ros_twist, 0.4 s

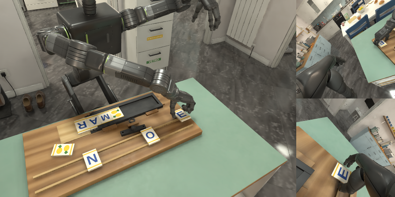R 644 86 890, 19 -2 -98, 18 98 1, 59, tips 15 10 124, 24 84 125, 7 84 125, -10 40 66, -22 39 60. L 448 378 1151, 0 0 -100, -100 0 0, 96, tips 15 12 123, 21 -106 124, 4 -106 125, -13 -107 122, -28 -104 102. Base. Camera 1032 -425 1532, -57 47 -67, 62 78 2

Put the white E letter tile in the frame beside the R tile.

right_twist: {linear: {x: 0.001, y: 0.001, z: -0.009}, angular: {x: 0.00, y: 0.00, z: 0.00}}
right_gripper: {position: 0.059}
right_thumb: {thumb_x: 0.000, thumb_y: 0.000, thumb_z: 0.000}
right_index: {index_x: 0.000, index_y: 0.000, index_z: 0.000}
right_middle: {middle_x: 0.000, middle_y: 0.000, middle_z: 0.000}
right_ring: {ring_x: 0.000, ring_y: 0.000, ring_z: 0.000}
right_little: {little_x: 0.000, little_y: 0.000, little_z: 0.000}
left_twist: {linear: {x: 0.000, y: 0.000, z: 0.000}, angular: {x: 0.00, y: 0.00, z: 0.00}}
left_gripper: {position: 0.096}
left_thumb: {thumb_x: 0.000, thumb_y: 0.000, thumb_z: 0.000}
left_index: {index_x: 0.000, index_y: 0.000, index_z: 0.000}
left_middle: {middle_x: 0.000, middle_y: 0.000, middle_z: 0.000}
left_ring: {ring_x: 0.000, ring_y: 0.000, ring_z: 0.000}
left_little: {little_x: 0.000, little_y: 0.000, little_z: 0.000}
cmd_vel: {linear: {x: 0.000, y: 0.000}, angular: {z: 0.000}}
